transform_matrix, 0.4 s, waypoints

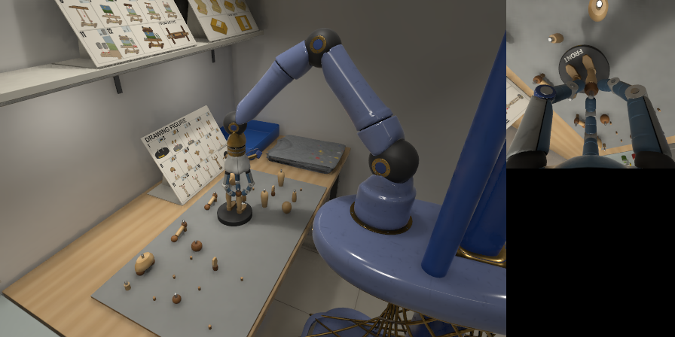R 516 -42 923, 1 0 -100, -49 87 -1, 24, tips 0 -19 146, 18 10 145, -18 11 146. Base. Camera 111 728 1514, 36 -79 -50, -92 -40 -3
matrix: -0.869 -0.494 0.013 0.516 -0.495 0.869 -0.003 -0.042 -0.009 -0.009 -1.000 0.923; gripper: 0.024; thumb: 0.000 -0.019 0.146; index: 0.018 0.010 0.145; middle: -0.018 0.011 0.146
base: 0.000 0.000 0.000

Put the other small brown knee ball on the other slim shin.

matrix: -0.881 -0.472 0.014 0.516 -0.472 0.882 -0.004 -0.027 -0.011 -0.011 -1.000 0.966; gripper: 0.044; thumb: 0.000 -0.030 0.147; index: 0.026 0.015 0.147; middle: -0.026 0.015 0.147
